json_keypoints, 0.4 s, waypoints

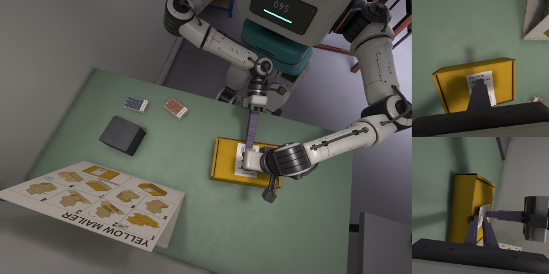R 497 144 842, 77 39 -50, 45 23 87, 13. L 570 184 834, -1 -20 -98, 44 -88 18, 0. Base. Camera 758 141 1501, -28 -20 -94, -57 82 0
{"right": {"points": [404.7, 97.1, 902.0, 490.1, 140.2, 827.7, 504.9, 147.6, 856.3]}, "left": {"points": [571.6, 208.0, 951.3, 574.6, 174.9, 835.5, 565.7, 192.5, 832.0]}, "base": [0.0, 0.0, 0.000]}

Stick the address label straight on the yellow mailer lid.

{"right": {"points": [373.4, 81.3, 911.0, 458.7, 124.2, 836.5, 473.5, 131.7, 865.0]}, "left": {"points": [569.8, 207.2, 958.7, 572.3, 174.0, 843.0, 563.4, 191.6, 839.5]}, "base": [0.1, 0.2, 0.000]}
